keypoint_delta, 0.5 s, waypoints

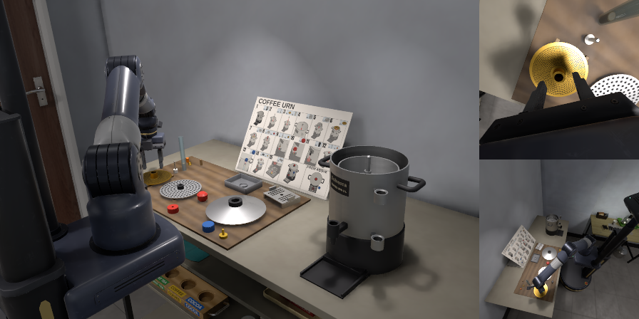R -362 614 1494, 0 100 0, 100 0 1, 52. Base. Camera 1460, -2 38 93, 100 6 0

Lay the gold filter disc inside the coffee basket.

R499530500502500499502499499 B500500500
